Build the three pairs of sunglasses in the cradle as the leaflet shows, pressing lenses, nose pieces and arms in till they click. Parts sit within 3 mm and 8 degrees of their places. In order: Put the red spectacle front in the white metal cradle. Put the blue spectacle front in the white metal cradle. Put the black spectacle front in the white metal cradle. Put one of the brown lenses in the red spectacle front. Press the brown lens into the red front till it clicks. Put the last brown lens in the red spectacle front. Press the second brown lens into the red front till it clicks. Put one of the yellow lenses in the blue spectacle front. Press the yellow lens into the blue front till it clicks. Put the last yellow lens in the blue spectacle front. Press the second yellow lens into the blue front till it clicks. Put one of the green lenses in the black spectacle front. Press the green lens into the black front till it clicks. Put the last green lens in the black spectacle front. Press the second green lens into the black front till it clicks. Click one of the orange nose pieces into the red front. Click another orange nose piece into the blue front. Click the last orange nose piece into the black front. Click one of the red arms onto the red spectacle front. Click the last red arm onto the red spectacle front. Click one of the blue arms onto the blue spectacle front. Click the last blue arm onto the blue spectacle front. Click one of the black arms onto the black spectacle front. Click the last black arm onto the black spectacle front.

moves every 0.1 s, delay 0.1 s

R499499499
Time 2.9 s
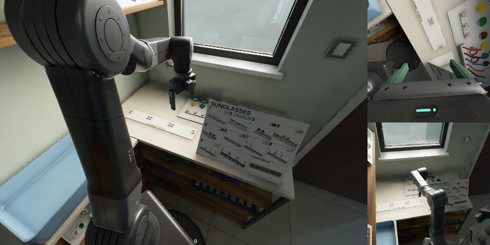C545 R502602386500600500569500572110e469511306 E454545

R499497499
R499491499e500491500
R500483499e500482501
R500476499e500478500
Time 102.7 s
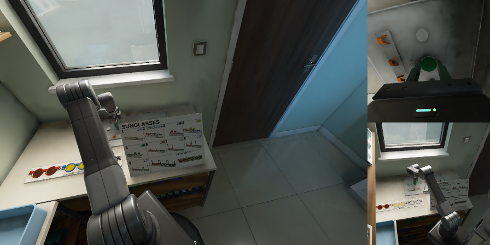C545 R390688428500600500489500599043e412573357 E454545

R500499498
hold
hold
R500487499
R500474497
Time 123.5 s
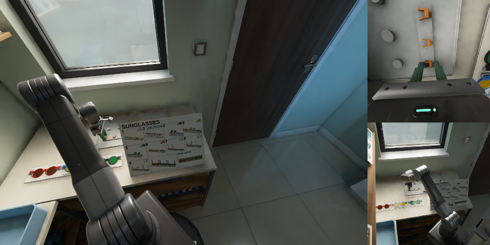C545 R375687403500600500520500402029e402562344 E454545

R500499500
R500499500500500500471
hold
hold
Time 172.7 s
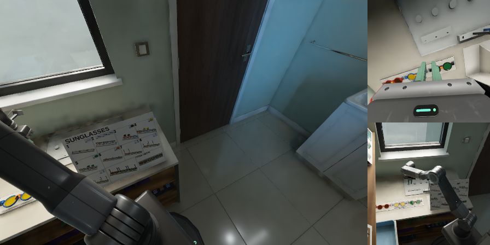C545 R319647355500600500598500521013e385546306 E454545

E503500
E519499
E547498
E581496
E612494
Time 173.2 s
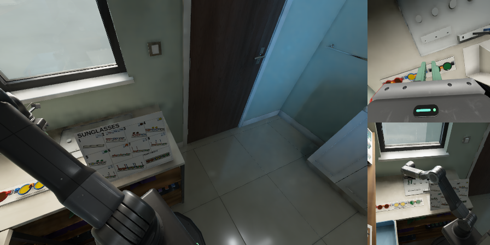C545 R334647375500600500600500510013e395546319 E460545

E632493
E639493
E632494
E612495
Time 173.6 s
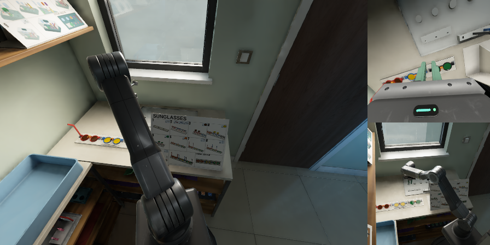C543 R436648442500600500590500456013e458547362 E492543

E580496
hold
hold
hold
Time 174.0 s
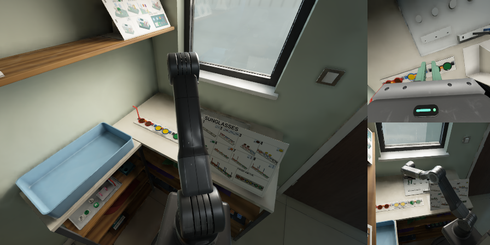C542 R510648452500600500570500428013e504547370 E512542

hold
hold
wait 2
R511499493500490500500
R522499487500479500503
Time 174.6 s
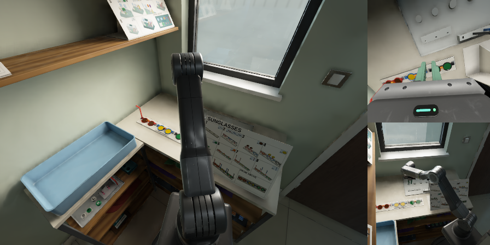C542 R513648452500600500570500429013e506547370 E512542

R530498482501468500500
R533498481501459500500
R533498481500454500500
R531499481500452500500
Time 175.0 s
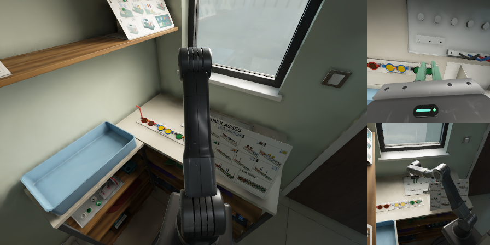C542 R526648445500600501596500474015e511542366 E512542

R529499483501452500500
R528499483501452500500
R526498484500451500500
R525498485500451500500
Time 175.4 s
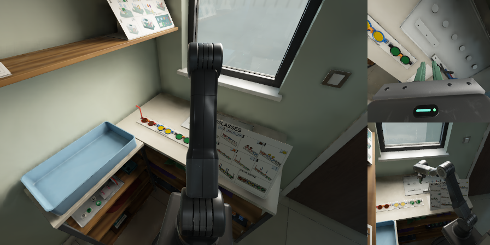C542 R538648437499600502590500545016e518538362 E512542

R525499485500452500503
R526499485501452500500
R526499484501451500500
R526499483500451500500
